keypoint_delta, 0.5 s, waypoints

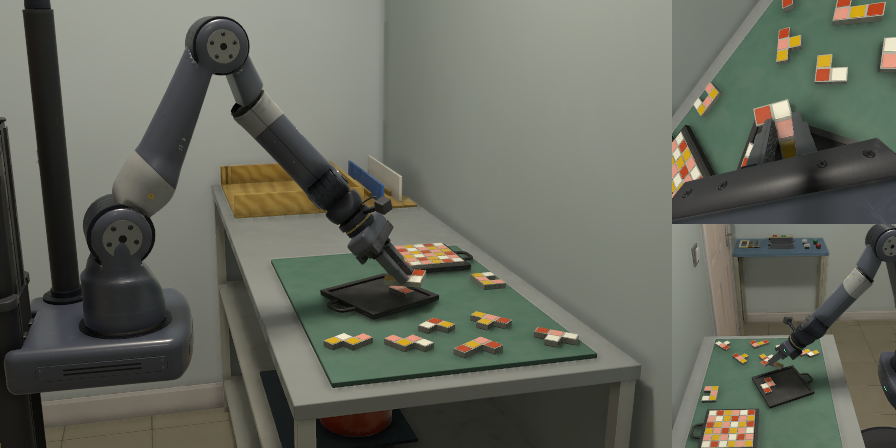R 128 501 1455, 66 75 -6, -31 20 -93, 23. Base. Camera 588, 0 27 96, 100 1 0

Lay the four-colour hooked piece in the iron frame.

R471505525469512411471499459 B500500500
